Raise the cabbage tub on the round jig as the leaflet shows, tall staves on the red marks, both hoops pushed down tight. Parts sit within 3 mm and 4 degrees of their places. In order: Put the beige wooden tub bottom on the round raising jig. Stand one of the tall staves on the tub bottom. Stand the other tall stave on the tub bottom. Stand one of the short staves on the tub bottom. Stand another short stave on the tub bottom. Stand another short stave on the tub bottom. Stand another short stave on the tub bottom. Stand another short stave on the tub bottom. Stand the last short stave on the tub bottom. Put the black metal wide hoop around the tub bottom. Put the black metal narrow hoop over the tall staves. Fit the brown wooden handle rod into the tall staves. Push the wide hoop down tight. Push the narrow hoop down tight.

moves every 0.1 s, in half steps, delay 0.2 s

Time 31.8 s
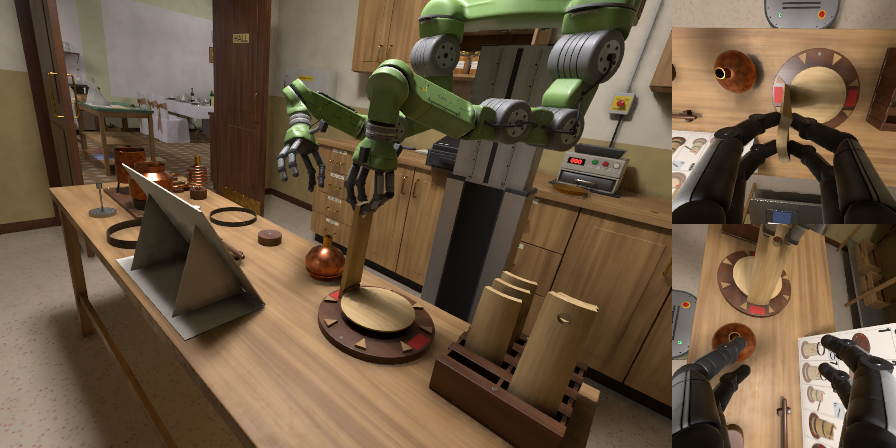C521 R484554468517578440437462432083t518450647i518550647m482550647r482450647e544521533 L522557432495600505573507432005t518511645i518490646m482489646r482510645e597505457

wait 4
L502500499t501469479i499545463m499544466r499457468
L502502499
L503508498
L504512499
L504508499
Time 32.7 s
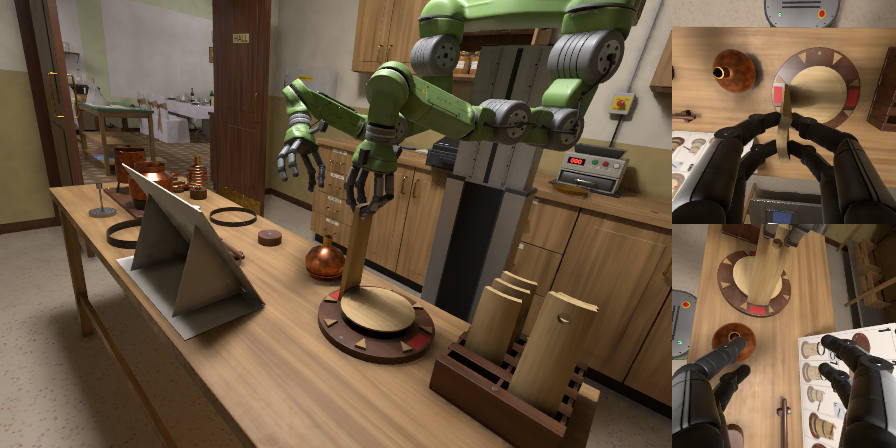C521 R484554468517578440437462433083t518450647i518550647m482550647r482450647e544521533 L522558431495600505573507432005t518511645i518490646m482489646r482510645e597505457

L506502498
L508498497
L506498498
hold
L503500500
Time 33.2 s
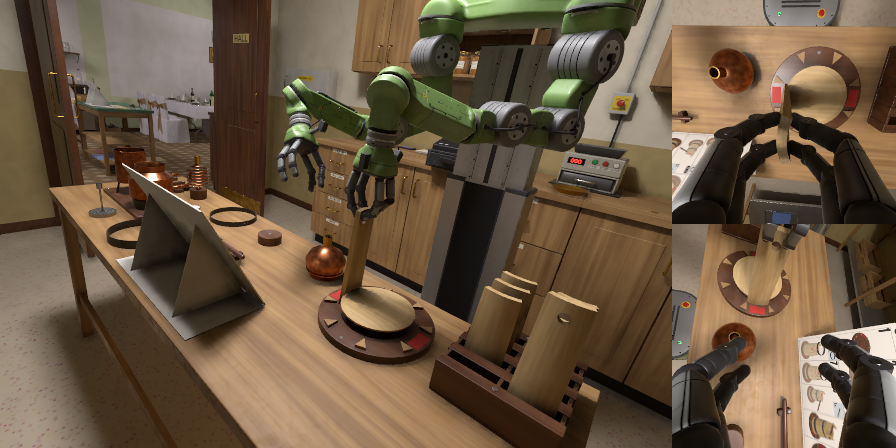C521 R484554468517578440437462432083t518450647i518550647m482550647r482450647e544521533 L523560431495600505573507432005t518511645i518490646m482489646r482510645e597506457

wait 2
Lt501483491i499527485m499526486r499475487
Lt500499500i500501500m500501500r500499500
Lt500501500i500499500m500499500r500501500
Lt500501500i500499500m500499500r500501500
Lt500501499i500499499m500499499r500501499
Lt500502499i500498499m500498499r500502499
Lt500504500i500497500m500497500r500503500
Lt500503500i500497500m500497500r500503500
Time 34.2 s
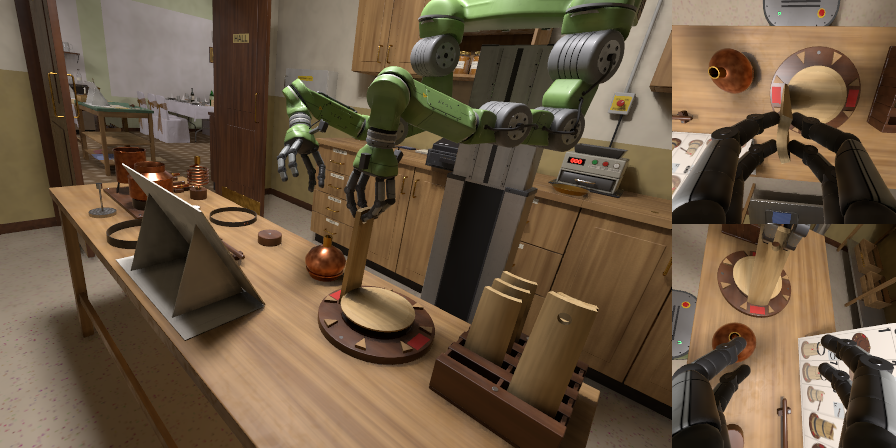C521 R484554468517578440437462433083t518450647i518550647m482550647r482450647e544521533 L523560431495600505573507432011t518514645i518487646m482486646r482513646e597506457

Lt500501500i500497500r500503500
Lt500500501i500497500m500498500r500503500
Lt500501501i500497500m500498501r500502501
L501498502r500502501
L500498503
L500498503t500501500
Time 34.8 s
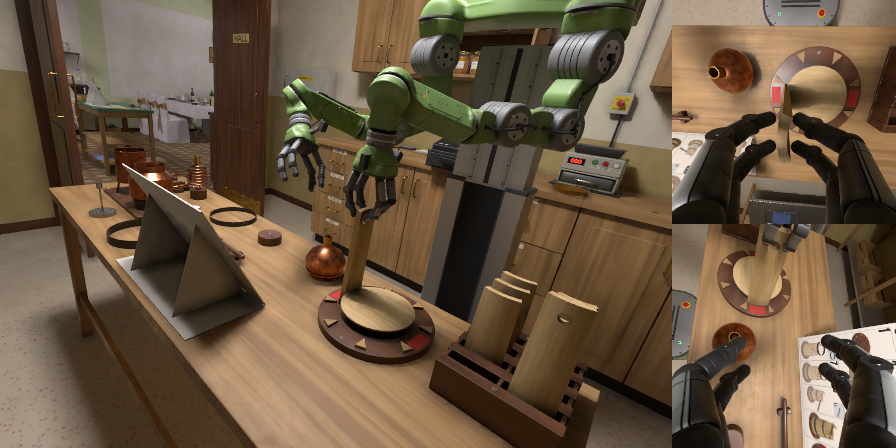C521 R484554468517578440437462433083t518450647i518550647m482550647r482450647e544521533 L523560431495600505573507432019t518517646i518482646m482482646r482517646e597506457

L500488503
L504470502
L516456488500492500500
L536452465500478500500
L556456442500464500500
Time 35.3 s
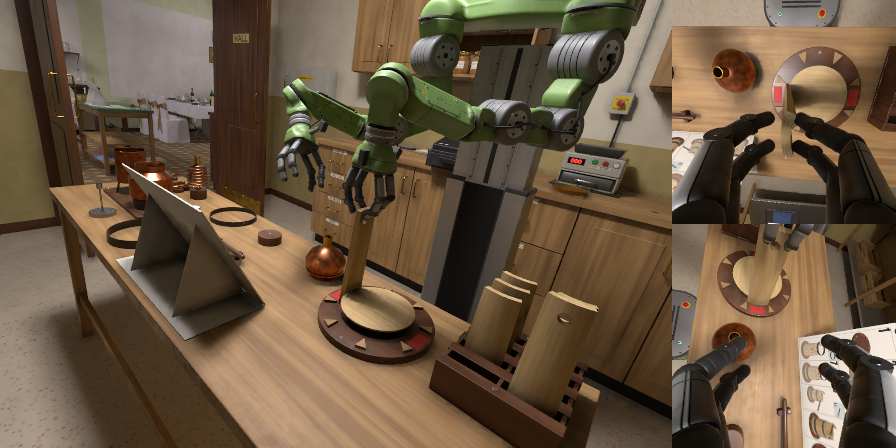C521 R484554468517578440437462433083t518450647i518550647m482550647r482450647e544521533 L523556431495600505573507432021t518518646i518482646m482482647r482518646e598503457

L573464424500454500500
L580474413499448498500
L581484412500448497500
Re499498498 L583492411500448497500e534500472
L583498411499446498500
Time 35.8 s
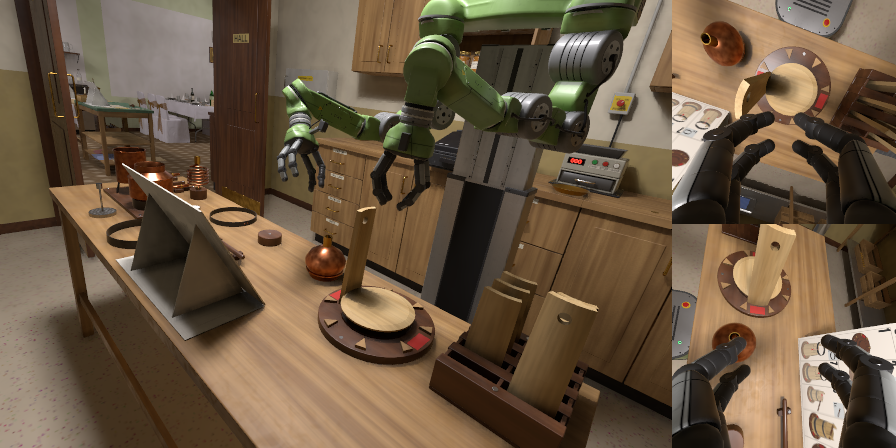C521 R484554468517578440437462432083t518450647i518550647m482550647r482450647e544521533 L539546412493600502594507466021t518518646i518482646m482482647r482518646e608499451

L581504412499448498500
L582506414500448497500
L582508414499448498500
L581512412499448498500
L580516413499450498500
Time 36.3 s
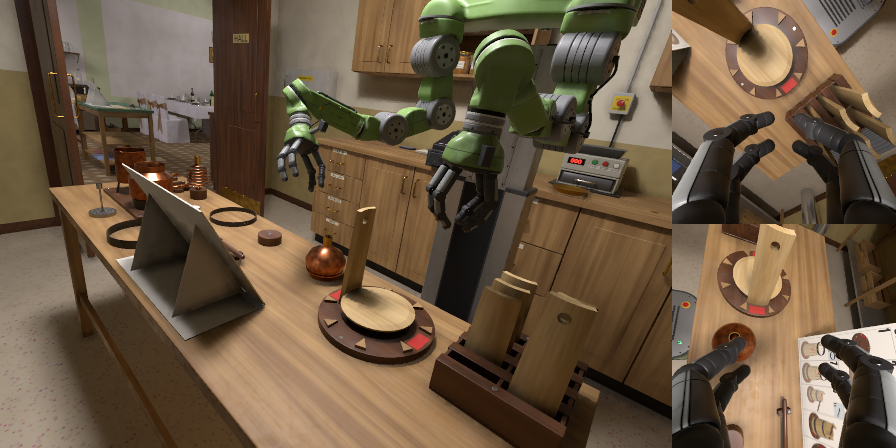C521 R484554468517578440437462433083t518450647i518550647m482550647r482450647e544521533 L562546388494600500599506516021t518518646i518482646m482482647r482518646e617500444

L580518413497450500500
L578520417497452500500
L573524421497454500500
L561528435497462500500
L543532454498472501500
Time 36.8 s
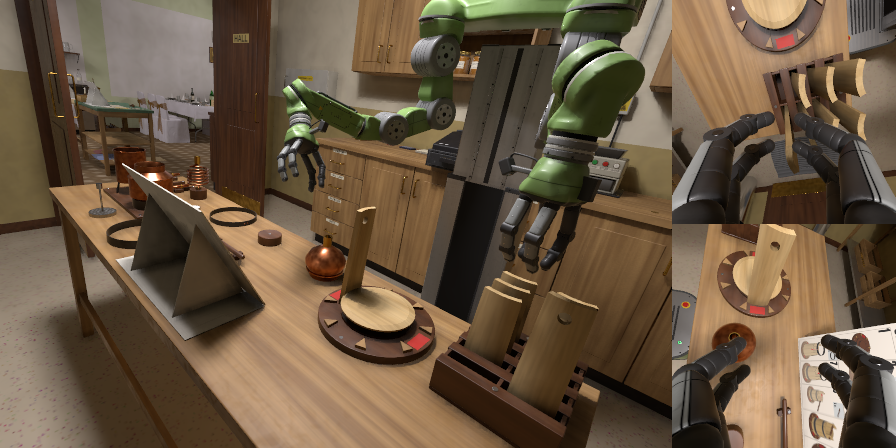C521 R484554468517578440437462433083t518450647i518550647m482550647r482450647e544521533 L583552364495600497580505559021t518518646i518482646m482482647r482518646e623499432

L523534474498484501500
L510534493497494500500
L501526502
hold
hold
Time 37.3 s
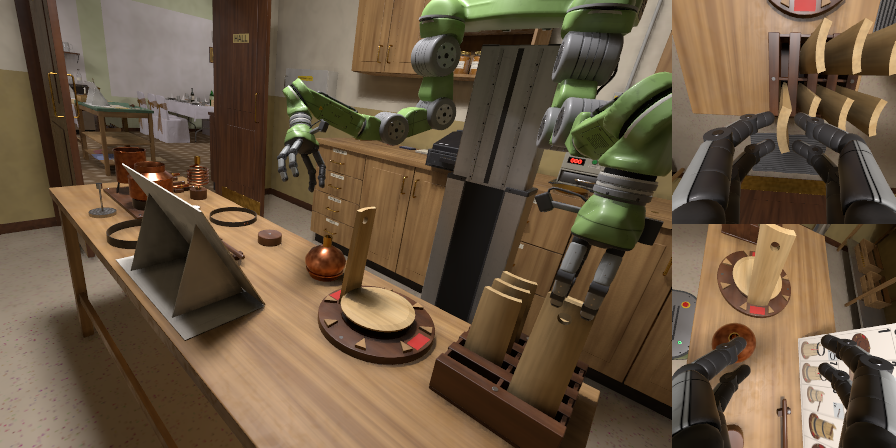C521 R484554468517578440437462432083t518450647i518550647m482550647r482450647e544521533 L592561355496600496568506573021t518518646i518482646m482482647r482518646e625502429

hold
hold
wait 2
L498500504
hold
L500498503
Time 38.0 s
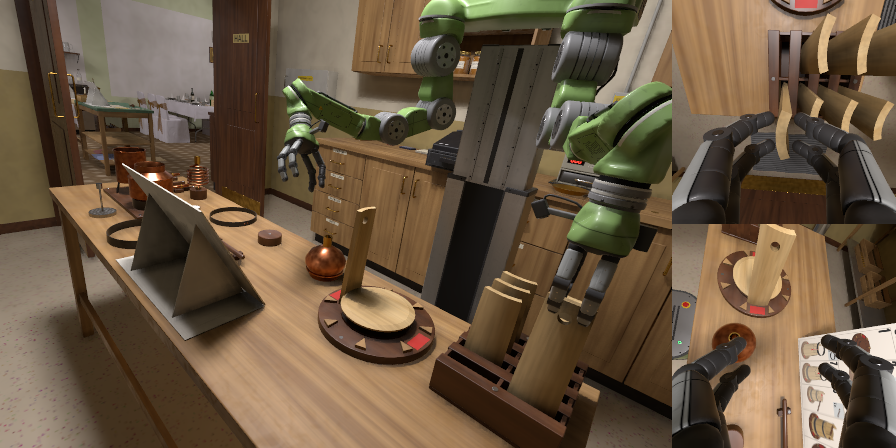C521 R484554468517578440437462432083t518450647i518550647m482550647r482450647e544521533 L591562355496600496568506573021t518518646i518482646m482482647r482518646e625503429

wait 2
Lt500498500i500502500m500503500r500498500
Lt500496500i500504500m500505500r500495500
Li500504500m500505500
Lt500496500i500504500m500506500r500495500
Lt500496500i500504500m500506500r500495500
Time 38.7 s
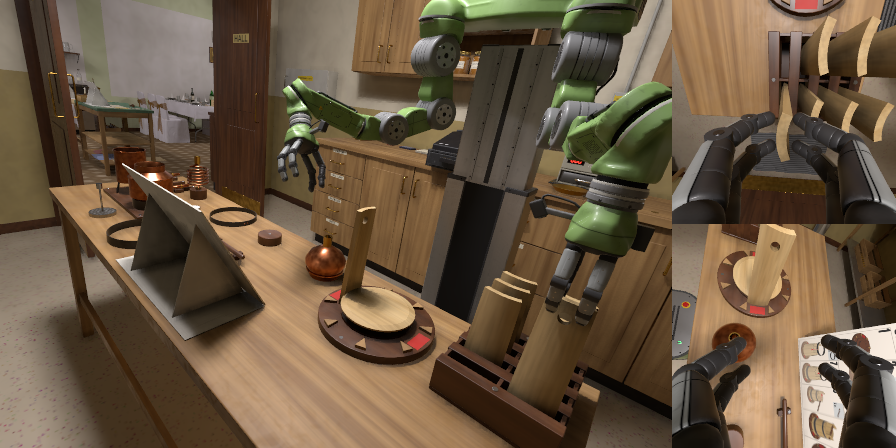C521 R484554468517578440437462432083t518450647i518550647m482550647r482450647e544521533 L591562355496600496568506573016t518516646i518484646m482485647r482515647e625503429

Lt500496500i500504500m500506500r500495500
Lt500501500i500504500m500501499r500500499
Lt500494498i500509497m500511495r500490496
Lt500480490i500527485m500530483r500471484
Lt500468481i500540471m500543469r500456469
Lt500467478i500544466m500547463r500454464
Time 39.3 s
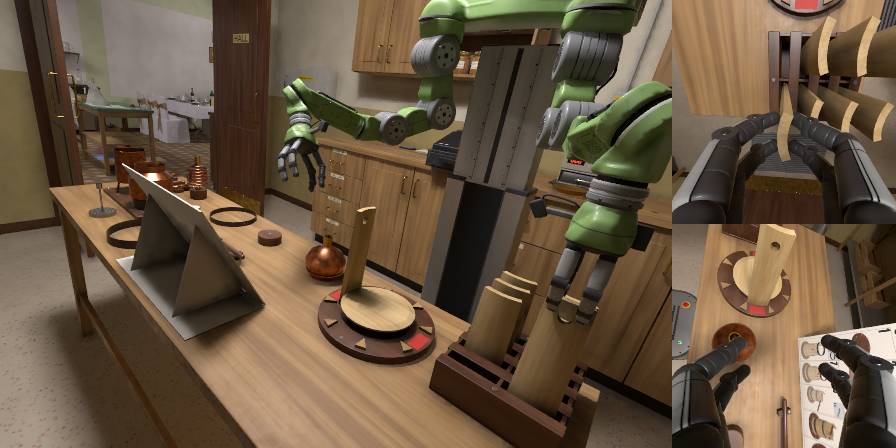C521 R484554468517578440437462432083t518450647i518550647m482550647r482450647e544521533 L591562355496600496568506573008t518512646i518489646m482489647r482512647e625503429

Li500543466
L502494503
Re497498500 L502474503e498496497
L501450502t501469479e496484495
L501428502
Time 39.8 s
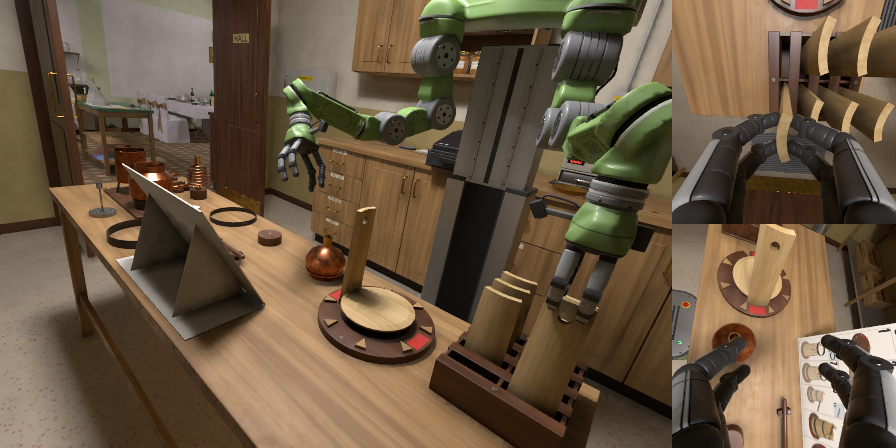C521 R484554468517578440437462432083t518450647i518550647m482550647r482450647e544520533 L591561355496600496568506573005t518510645i518490645m482490646r482510646e625503429

L495418506500496500500
L466438528502476499500
Re497498500 L436466552502454499500e470488520
L420486564500442500500e465500527
Re496504498 L417496566500440500500e465498527
